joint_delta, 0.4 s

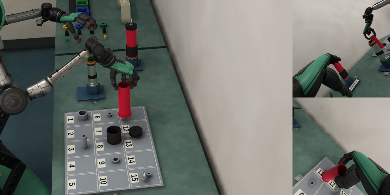R joints -2 25 23 112 21 -79 10, 430 -455 160, 0 0 -100, 93 -38 0, 39, tips 15 19 124, 24 72 125, 6 74 125, -9 41 57, -21 41 53. L joints 30 7 -16 63 95 -57 -86, 571 -13 156, 26 -66 -70, -26 65 -71, 96, tips 15 12 123, 21 -106 124, 4 -106 125, -12 -107 122, -28 -104 102. Torso joints 341. Base. Camera -525 -1660 1184, 54 61 -58, 75 -67 0

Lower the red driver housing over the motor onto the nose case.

R559543471575596388453485t501520496i499491498m500489497r499501499l500501498 L500500500499500500500500 B500500500
